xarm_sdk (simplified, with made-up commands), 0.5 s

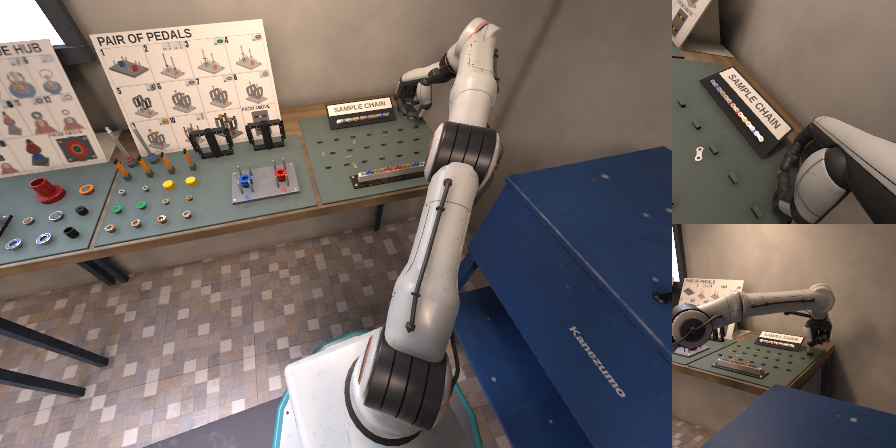R 734 -417 -3, 2 6 -100, 97 22 3, 0, tips 25 55 154, 27 78 156, 9 63 91, -14 59 82, -31 59 74. Base. Camera 13 108 510, 59 -21 -78, -36 -93 -1
arm.set_servo_cartesian([734.1, -417.0, -2.7, 178.2, -3.0, 102.8])
arm.set_gripper_position(0)
arm.move_thumb(24.5, 55.3, 154.4)
arm.move_index(26.6, 77.5, 156.2)
arm.move_middle(9.5, 63.3, 91.4)
arm.move_ring(-14.4, 59.1, 81.6)
arm.move_little(-31.0, 59.1, 74.2)
base.move(0.0, 0.0, 0.0)

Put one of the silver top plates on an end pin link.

arm.set_servo_cartesian([733.4, -417.5, 18.5, 178.2, -3.0, 102.8])
arm.set_gripper_position(3)
arm.move_thumb(24.4, 58.5, 153.2)
arm.move_index(26.3, 73.4, 155.1)
arm.move_middle(9.5, 63.4, 91.3)
arm.move_ring(-14.0, 60.3, 80.8)
arm.move_little(-30.6, 59.0, 74.1)
base.move(0.0, -0.1, 0.0)
